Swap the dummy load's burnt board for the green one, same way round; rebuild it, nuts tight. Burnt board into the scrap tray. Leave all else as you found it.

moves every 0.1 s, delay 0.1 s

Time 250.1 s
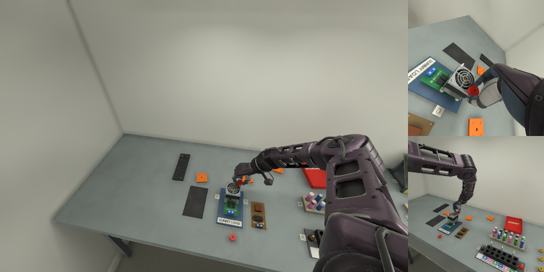C542 R539663357500600499407500538011t512524604i512557605m506537555r492535549l482535545e578571310

R498498500501560501500e506490497
R499499500501560500500e505505495
R500500498499560499500t502508498i501497499
R500500498499560499500
R500500499500560499500i501495499
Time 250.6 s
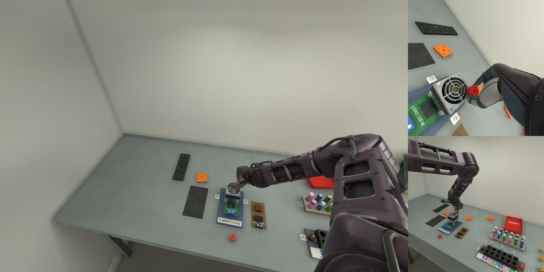C542 R540663356499600500492500600011t512524604i513557605m506537555r492535549l482535544e582569308

R500500499500560499500t501505499i500494499
R500499499500560499500e466512517
R500500498499560499500e459505520
R499500498499559499500e454497521
R499500497500559499500t500504499i500497499e454494518
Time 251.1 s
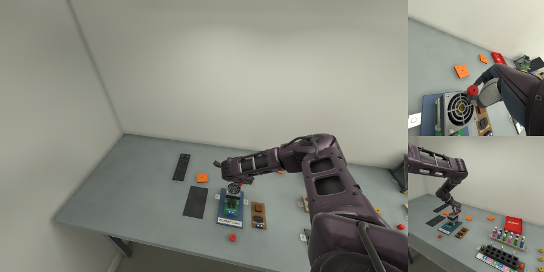C542 R540663356499600500585501552011t513524604i513556605m506537555r492535549l482535544e567575316

R500500497500559499500t500501500i500499500e455496514
R499499498499545500500t500499500i500502500e465496509
R499499499500501500500t500497500i500504500
R500499499500461500500i500504500
R501499498500443500500e531488495
